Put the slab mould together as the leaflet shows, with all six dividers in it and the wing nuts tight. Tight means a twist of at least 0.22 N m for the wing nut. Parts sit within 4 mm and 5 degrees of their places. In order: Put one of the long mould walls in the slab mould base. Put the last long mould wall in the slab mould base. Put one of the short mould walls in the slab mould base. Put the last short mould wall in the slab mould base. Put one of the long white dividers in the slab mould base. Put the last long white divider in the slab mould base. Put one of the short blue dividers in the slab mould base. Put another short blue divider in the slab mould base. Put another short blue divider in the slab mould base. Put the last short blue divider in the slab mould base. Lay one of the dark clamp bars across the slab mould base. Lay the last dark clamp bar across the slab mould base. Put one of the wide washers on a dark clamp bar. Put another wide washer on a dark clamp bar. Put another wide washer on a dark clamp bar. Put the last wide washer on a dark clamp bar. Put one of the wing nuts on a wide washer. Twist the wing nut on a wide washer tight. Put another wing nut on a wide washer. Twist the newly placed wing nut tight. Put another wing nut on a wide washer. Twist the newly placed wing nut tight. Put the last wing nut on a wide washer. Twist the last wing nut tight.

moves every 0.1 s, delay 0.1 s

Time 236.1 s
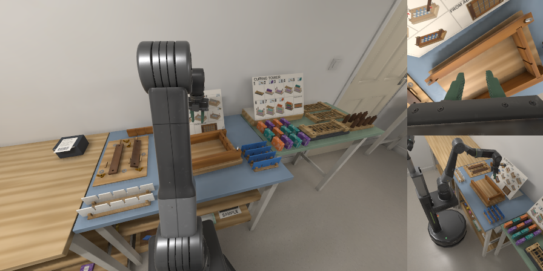C538 R486611420500600502598500479040e478521331

R447500515500517501500
R448499516501517501500
R449499516501517501500
R449499515501516502500
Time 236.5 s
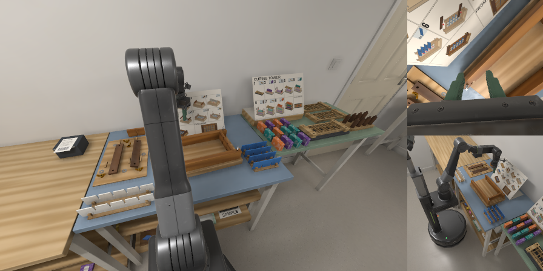C538 R463611428500600503589501454040e469525336

R448500516501516502500
R448500516501517501500
R448499515501517501500
R448499515501517502500
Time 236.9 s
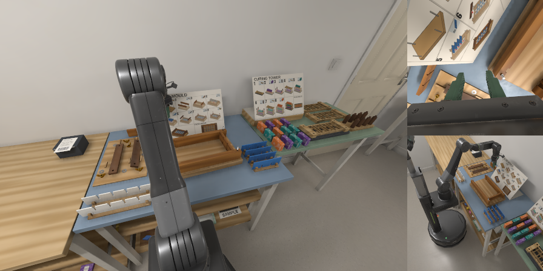C538 R440611435500600504574503433040e459531343

R449500516501517502500
R449500516501516501500
R448501516501516501500
R449505516501516502500
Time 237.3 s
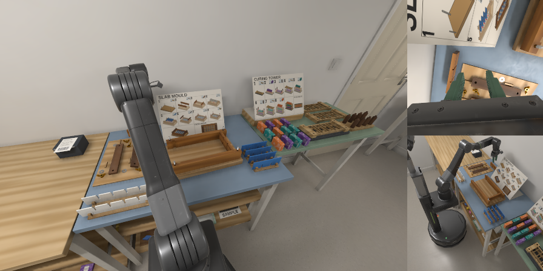C538 R417611443499600505554505416040e447541351

R451511515501516502500
R454520514501515502500
R459528512501513501500
R471535509501510501500
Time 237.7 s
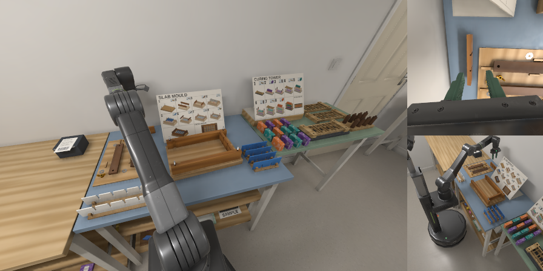C538 R395618450499600506532506406040e434558359

R482537506501506501500
R493529502500503501500
R498520500500501501500
R501509499
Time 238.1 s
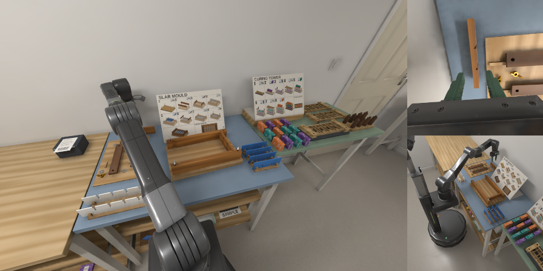C538 R388633452499600507524507403040e427571363

hold
hold
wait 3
R502499500
hold
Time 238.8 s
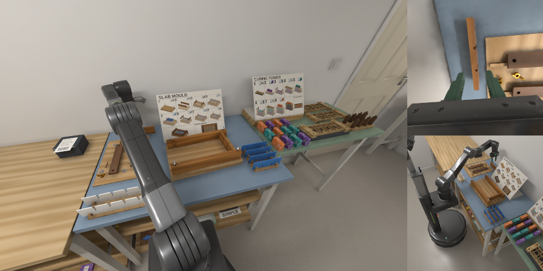C538 R388634452498600507524507403040e427571364

R502499499
hold
hold
R501500500
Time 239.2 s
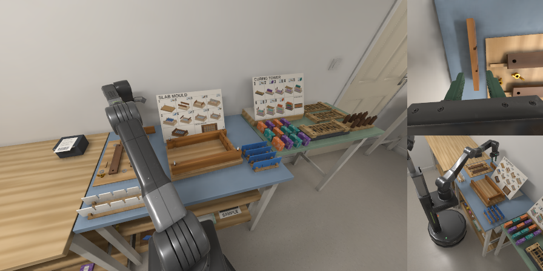C538 R388634452498600507524507403040e427570364

R501507500
R502515500
R502525501
R502531502
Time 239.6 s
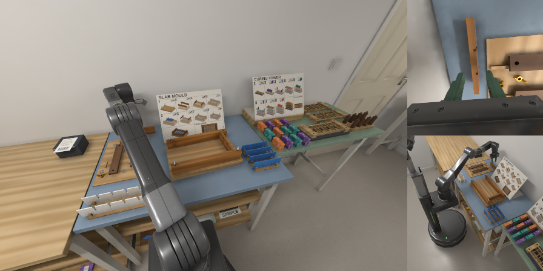C538 R388639453498600507524507403040e427571364

R501532502
R500528501
R501521500
R501512500
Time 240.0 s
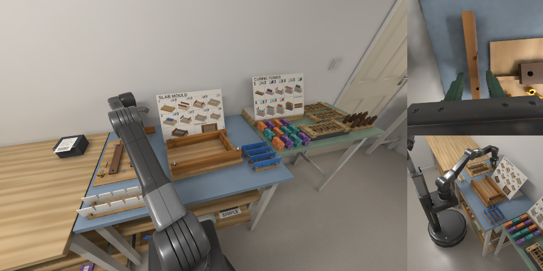C538 R388653453499600506524507403040e426576366

R501504500
hold
hold
R501499499500500500460
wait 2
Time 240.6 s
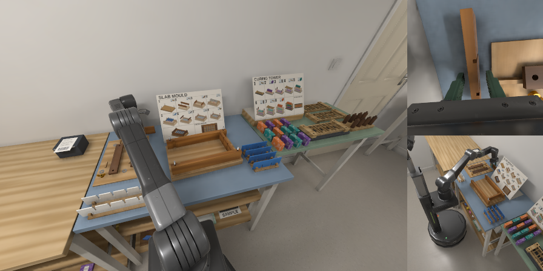C538 R388655454499600507524507403040e426578366

hold
hold
hold
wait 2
R501491499
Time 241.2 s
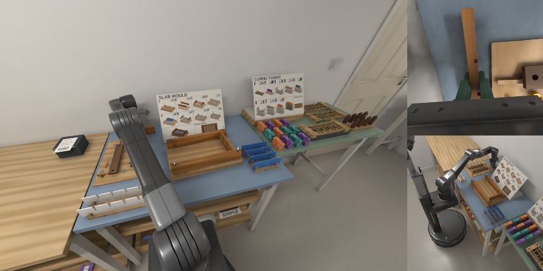C538 R388655454499600507524507403013e426578366

R501480499
R502467499
R503458497500498500500
R507451493500494500500
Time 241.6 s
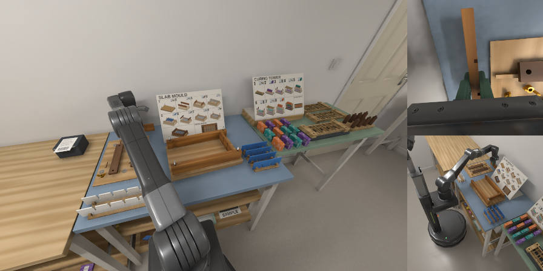C538 R389645454499600507525507403013e427573365

R511448487500489499500
R519454480500482499500
R524464473500476498500
R527477471500474498500
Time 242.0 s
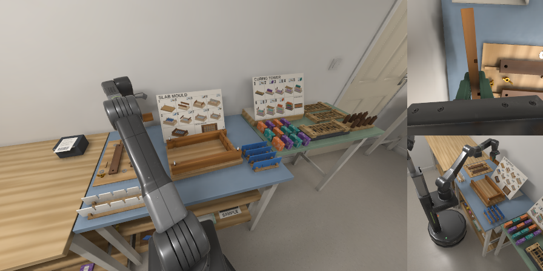C538 R394625447498600507546507411013e434555356

R527487470499473498500
R528494470499472498500
R527497470500472498500
R527499470500472498500
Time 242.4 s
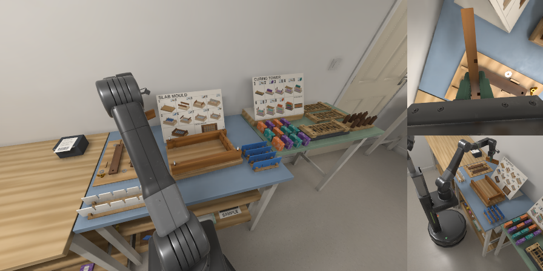C538 R405620435498600506575505434013e440542348

R527499470499472498500
R527499470499473498500
R527499470500473498500
R529498469500472498500
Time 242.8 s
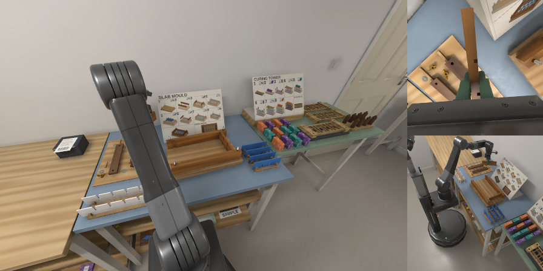C538 R417620421499600505597502476013e450528335

R531498468499472498500
R536499466499475499500
R541499464499478499500
R546499465499484499500
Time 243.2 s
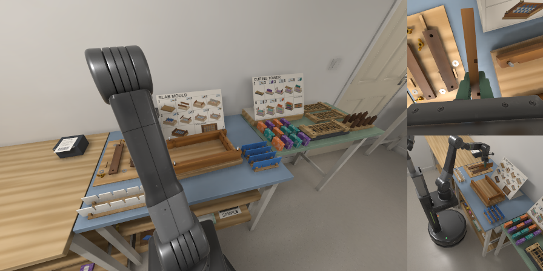C538 R430620408499600504599501513013e457522326

R548500468498490499500
R549503471
R546507474498499499500
R536515479
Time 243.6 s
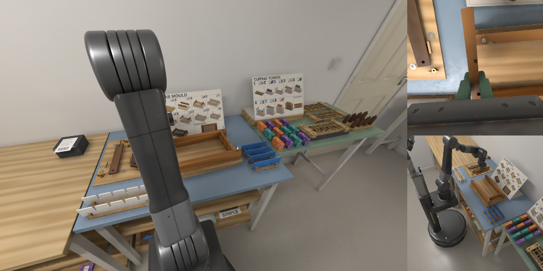C538 R450621394499600502595500530013e468515315

R524522486
R513520493
R505514497
R501507499
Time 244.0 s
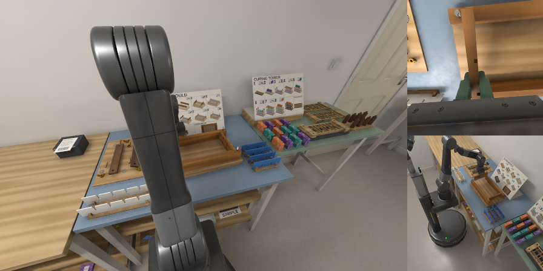C538 R462629388500600501595500530013e471515314

hold
hold
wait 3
R499500500
hold
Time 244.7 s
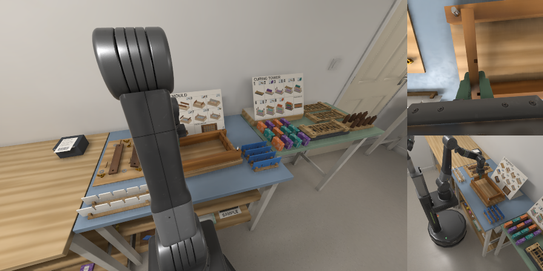C538 R462631387500600501595500530013e470515315

hold
hold
R500500499
R499502498
R499504498
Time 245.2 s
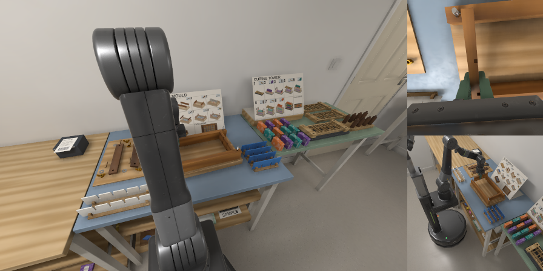C538 R462631388500600501595500530013e470515315

R500504499500500499500
R500504499
R500505499
R501505499
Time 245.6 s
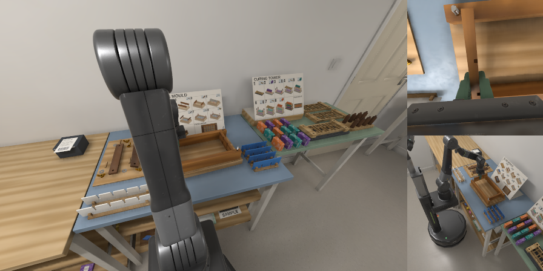C538 R462633387501600500596499530013e470516316

R501505499
R500505499
R500505499
R500505499
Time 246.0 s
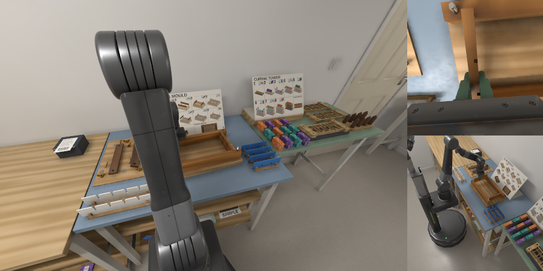C538 R462636387501600500595499530013e469516318

R500504500
R500504500
R500505499
R500505499
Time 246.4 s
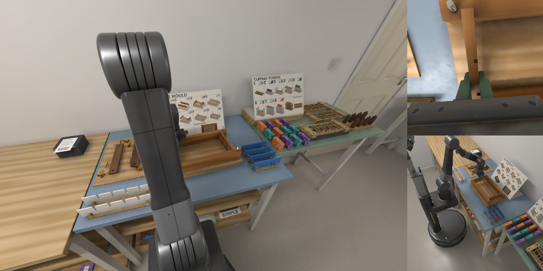C538 R462638387501600500596499530013e468517320

R500504499
R500505499
R500505499
R500505499
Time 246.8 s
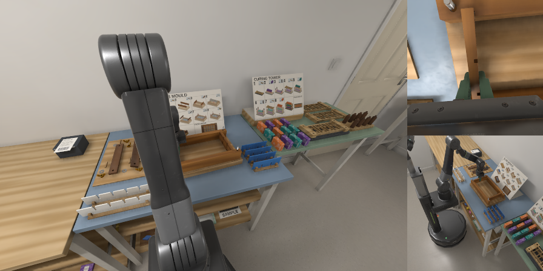C538 R462641387501600500596499530013e468518322

R501505499
R501505499
R500504499
R500504499
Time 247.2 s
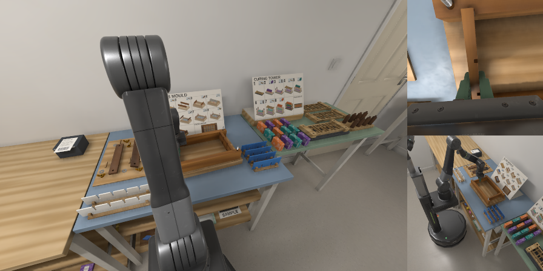C538 R462644387501600500595499530013e467519323

R500505500
R500505500
R500504499
hold
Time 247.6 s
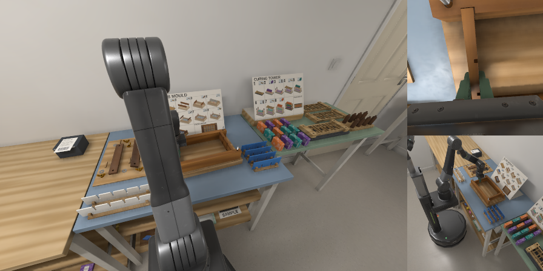C538 R462646387501600500595499530013e467519325

R500499499
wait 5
R500499500500500500527
hold
hold
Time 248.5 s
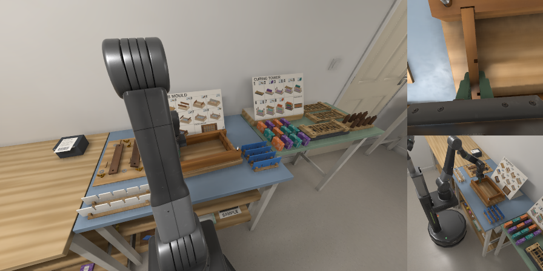C538 R462646387501600500596499530013e466519325

hold
R501497499
R501490499
R500479498
